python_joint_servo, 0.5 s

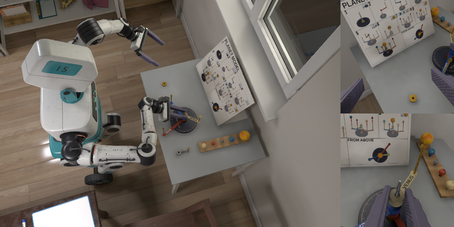R joints 87 11 -111 99 29 -83 -69, 585 -26 109, 81 -9 -59, -12 -99 0, 27. L joints 154 -15 145 133 -76 -56 55, 481 281 266, 69 -27 -68, -33 -94 4, 128. Torso joints 286. Base. Camera 387 -583 1646, 7 35 -93, 99 -14 3
right.servo_j([1.522, 0.192, -1.936, 1.734, 0.510, -1.451, -1.210])
right.gripper.move(0.027)
left.servo_j([2.693, -0.267, 2.526, 2.318, -1.324, -0.979, 0.966])
left.gripper.move(0.128)
torso.move(0.286)
base.move(0.000, 0.000, 0.000)

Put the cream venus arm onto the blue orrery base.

right.servo_j([1.490, 0.183, -1.956, 1.709, 0.478, -1.437, -1.192])
right.gripper.move(0.041)
